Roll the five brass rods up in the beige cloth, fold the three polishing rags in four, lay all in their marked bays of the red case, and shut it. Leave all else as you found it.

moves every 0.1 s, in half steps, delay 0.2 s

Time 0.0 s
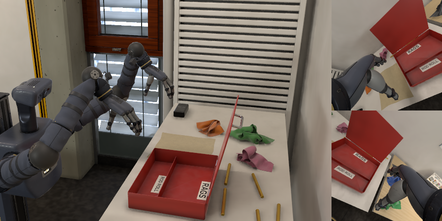C522 R460648572500600500597500475096t515488623i521606624m504606625r487607622l472604602e399651529 L490648662500600500403500525096t515512623i521394624m504394625r487393622l472396602e441663709

hold
B505500500
B519500500
B533500500
B539500500
B535500500
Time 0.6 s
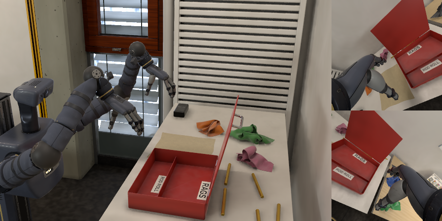C522 R463647571501600500597499475096t515488623i521606624m504606625r487607622l472604602e402651528 L493647661501600500403501525096t515512623i521394624m504394625r487393622l472396602e445663708

B522500500
hold
hold
hold
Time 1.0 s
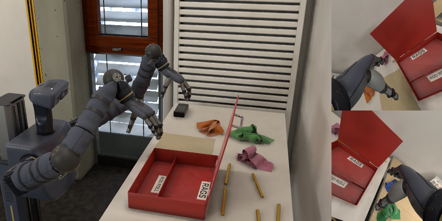C522 R479649567499600500597501475096t515488623i521606624m504606625r487607622l472604602e416651524 L509649657499600501403499525096t515512623i521394624m504394625r487393622l472396602e458663705

hold
hold
hold
hold
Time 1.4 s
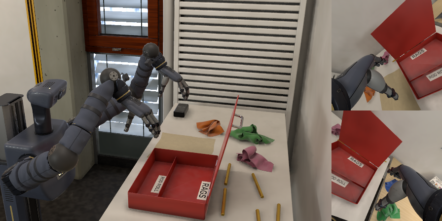C522 R477648567500600500597500475096t515488623i521606624m504606625r487607622l472604602e416651524 L507648658500600500403500525096t515512623i521394624m504394625r487393622l472396602e458663705

hold
R500492500e500492500 L500492500e500492500
R502480499e500480500 L502480499e500480500
R500466500e500466500 L500466500e500466500
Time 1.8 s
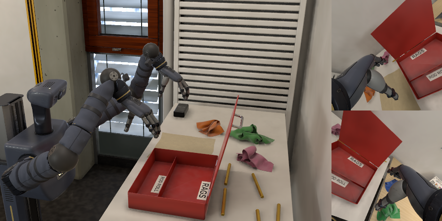C522 R477648567500600500597500475096t515488623i521606624m504606625r487607622l472604602e416651524 L507648658500600500403500525096t515512623i521394624m504394625r487393622l472396602e458663705

R498454501e499456503 L498454501e499456498
R498448501e499452505 L498446501e499450494
R500454500e499456503 L500454500e500456496
R500460500e500460500 L500460500e500460500
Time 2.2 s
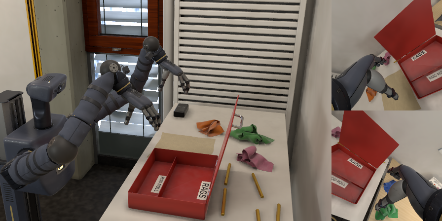C522 R477639568500600500597500475096t515488623i521606624m504606625r487607622l472604602e416644525 L507639658500600500403500525096t515512623i521394624m504394625r487393622l472396602e458656704

R500460500e500460500 L500460500e500460500
R499460498e500460500 L500460500e500460500
R499462498e501462497 L499462498e501462502
R500460500e501460497 L500460500e501460502
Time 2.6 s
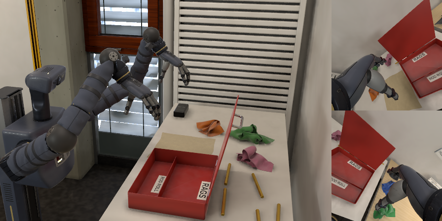C522 R477630568500600500597500475096t515488623i521606624m504606625r487607622l472604602e416635525 L507630658500600500403500525096t515512623i521394624m504394625r487393622l472396602e458646704

R500458500e500458500 L500458500e500458500
R500462500e500462500 L500462500e499460503
R500472500e501468495 L498472501e501468506
R500486500e500482493 L498486501e501484506
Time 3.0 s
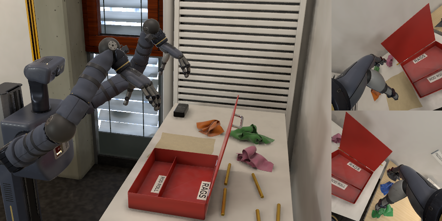C522 R477621567500600500597500475096t515488623i521606624m504606625r487607622l472604602e416626525 L507621658500600500403500525096t515512623i521394624m504394625r487393622l472396602e458637704

hold
L502500499
hold
hold
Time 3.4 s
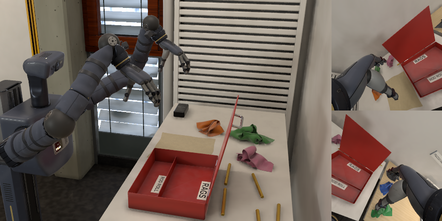C522 R477619567500600500597500475096t515488623i521606624m504606625r487607622l472604602e416621524 L507618658500600500403500525096t515512623i521394624m504394625r487393622l472396602e458633705

R516500500500500496500t500502501i500498501m500498500r500498500l500498501e497494502
R537504500498500492500t500510501i500490501m500489500r500489500l500492504e494490501
R557508499496500489500t500511501i500489501m500488500r500488500l500492504e494488506
R573510499496500484500t500513500i500487500m500488500r500488500e501494511
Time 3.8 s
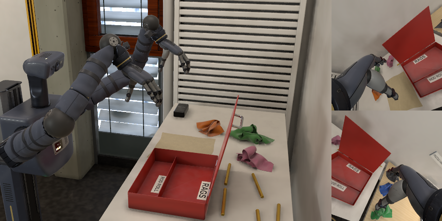C522 R480619567502600500597498475096t515489623i521604625m504605625r487605622l472603603e415621524 L507618658500600500403500525096t515512623i521394624m504394625r487393622l472396602e458633705

R580510498496500481500t500512500i500489500m500488500r500488500l501495503
R580512498496500481500t500513500i500488500m500488500r500488500l501488503
R581512500495500480500t500507500i500490500m500488500r500489500l501489503
R582512499495500480500t500505500i500496500m500495500r500495500l500492501
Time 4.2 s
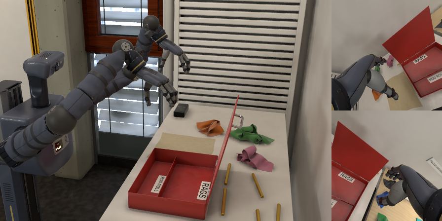C522 R496621567513599496596486475068t515505624i521588625m504589625r488589622l472595607e417620527 L507618658500600500403500525096t515512623i521394624m504394625r487393622l472396602e458633705

R581512500496500481500t500504500i500497500m500496500r500496500l499501499
R580512498496500481500t500511500i500495500l499500498
R581512497495500480500t500502500i500498500l499506498
R582512499495500480500t501510499i500494499m500496499l499500498
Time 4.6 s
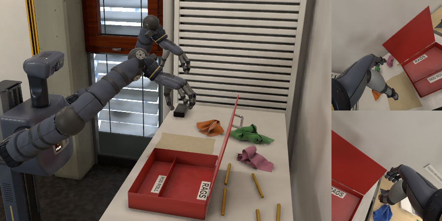C522 R514623567526596493593473476053t515513624i521581626m504580625r488581622l473582611e422623532 L507618658500600500403500525096t515512623i521394624m504394625r487393622l472396602e458633705

R581512500495500480500t500497500i500501500m500499500
R581512500495502480500m500501500
R581514497496502481500l500499500
R578512499495500482500m500501500
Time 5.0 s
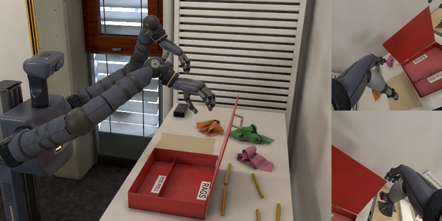C522 R533626566540591490588459477044t515519624i521577625m504578625r488580622l472582609e428627539 L507618658500600500403500525096t515512623i521394624m504394625r487393622l472396602e458633705

R564510500496500484500
R546506499498500488500
R524504498
hold
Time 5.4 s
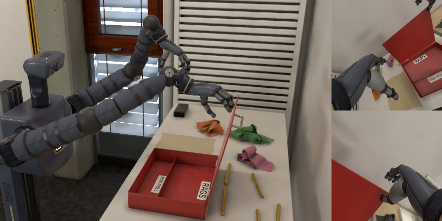C522 R548628566549586487583449478049t515515624i521579625m504579625r488580622l472582609e434631551 L507618658500600500403500525096t515512623i521394624m504394625r487393622l472396602e458633705

hold
R500498500499500498500
R500500500
R506508499
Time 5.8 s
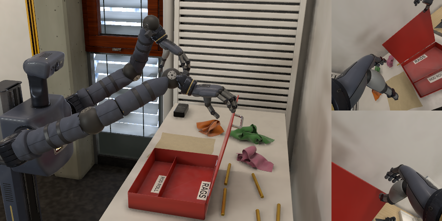C522 R550628566551585487582447478049t515515624i521579625m504579625r488580622l472582609e435632554 L507618658500600500403500525096t515512623i521394624m504394625r487393622l472396602e458633705

R512516498
R517526497
R519532494
R513536495
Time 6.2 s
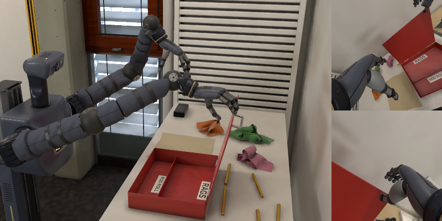C522 R552631566551585486582447479049t515515624i521579625m504579625r488580622l472582609e435633555 L507618658500600500403500525096t515512623i521394624m504394625r487393622l472396602e458633705

R504538500
R499540498
R495538499
R494532501
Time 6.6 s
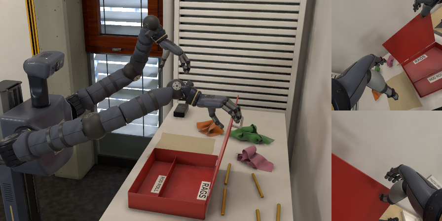C522 R555639565551585486582447479049t515515624i521579625m504579625r488580622l472582609e437637554 L507618658500600500403500525096t515512623i521394624m504394625r487393622l472396602e458633705

R495522503
R495510503
hold
R499500498
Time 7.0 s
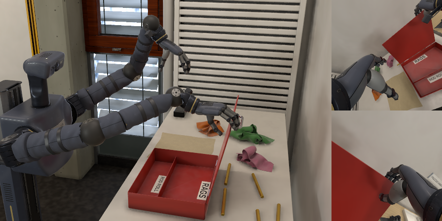C522 R553645565552585486582447479049t515515624i521579625m504579625r488580622l472582609e437640547 L507618658500600500403500525096t515512623i521394624m504394625r487393622l472396602e458633705

hold
Rt500504500i500496500m500496500r500496500l500496500
R496498500t500512500i500488500m500488500r500488500l500488500
R494498501t500512500i500488500m500488500r500488500l500488500
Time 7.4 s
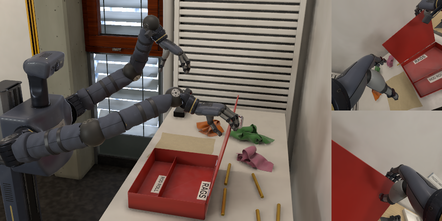C522 R553645565551585486582447479049t515515624i521579625m504579625r488580622l472582609e436640547 L507618658500600500403500525096t515512623i521394624m504394625r487393622l472396602e458633705

R489496501t500501500i500499500m500499500r500494500l500494500
R484498504t500503499i500500499m500502500r500498500l500499500
R482500505501500497500t500507499i500495499m500498500r500497500l500499500
R481500504i500493499r500498499l500499500
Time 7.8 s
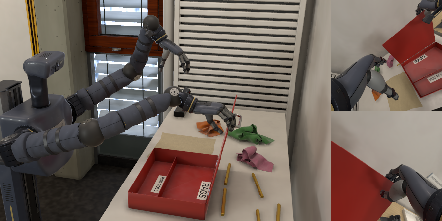C522 R551645565552585486582447479032t515523624i521570626m504570625r488569622l472573609e436639545 L507618658500600500403500525096t515512623i521394624m504394625r487393622l472396602e458633705

R480500505t501507499m500496499l500499500
R478500506t501506498i500496499m500497499r500498499
R474498508500500500500t501506498i500496499m500497499r500499500
R472496507499500498500t500506499i500496500r500500501
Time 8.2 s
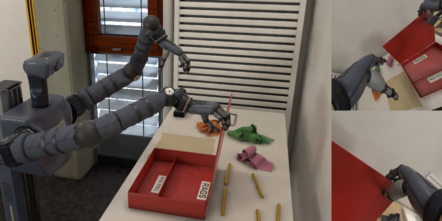C522 R547645567553584486581446479019t515532623i521564625m504567625r488567621l472573609e434639540 L507618658500600500403500525096t515512623i521394624m504394625r487393622l472396602e458633705

R468496509i500496500m500498500r500500501l500499500
R464498509499500498500t500504499i500496499m500498500r500499500
R458500510t499491502i500505501m500501501r500499500l500495500e485500469
R450502513499500498500t499490503
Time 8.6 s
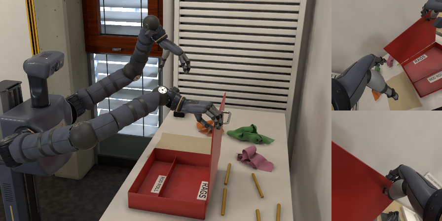C522 R541644568554583486581445479009t516538622i521560624m504564624r487567622l472572609e431637535 L507618658500600500403500525096t515512623i521394624m504394625r487393622l472396602e458633705

R445504513501500497500t499489503
R442506515501500497500t500496501
R442510515499500498500
R443512514499500498500
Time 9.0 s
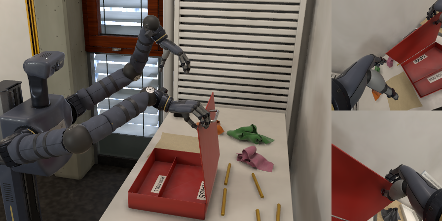C522 R530645571556582486579442479022t515528625i521565625m504565625r488566622l472568609e428637528 L507618658500600500403500525096t515512623i521394624m504394625r487393622l472396602e458633705

R446514515499500498500
R448516514499500498500
R448520514499500498500t500502499
R448522514499500498500t500503499
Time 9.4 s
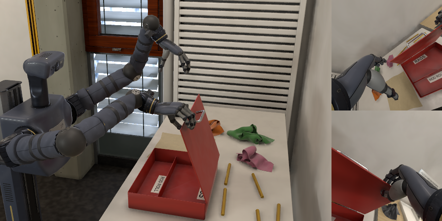C522 R517648575558580485578440480024t515527625i521566625m504565625r488566622l472568609e424636522 L507618658500600500403500525096t515512623i521394624m504394625r487393622l472396602e458633705

R450524513499500498500
R451526512499500498500t500504500
R452528513499500498500
R454530512499500498500t500505500
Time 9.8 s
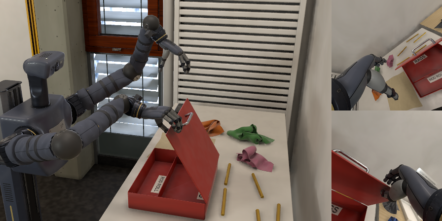C522 R506653578559579485576439480024t515526624i521566625m504565625r488566622l472568609e421637518 L507618658500600500403500525096t515512623i521394624m504394625r487393622l472396602e458633705

R456532511499500498500
R456534511499500498500t501505499
R458538510499500498500
R460538511499502498500
